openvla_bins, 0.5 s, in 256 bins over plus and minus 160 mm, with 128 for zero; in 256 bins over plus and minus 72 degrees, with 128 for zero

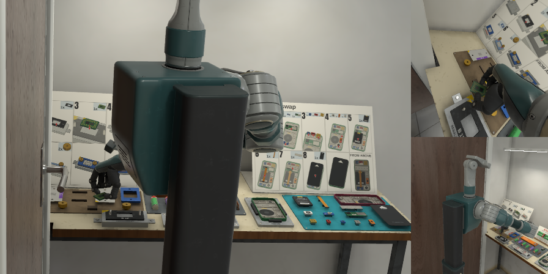R -288 170 1834, -21 97 13, -74 -24 62, 13, tips 17 27 107, 18 64 108, 6 45 63, -10 43 56, -22 42 51. Base. Camera 768, 9 -95 -29

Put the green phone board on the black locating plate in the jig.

142 131 121 133 67 110 0 128 128 128 128 128 128 128 128 128 128 128 128 128 128 128 128 128 128
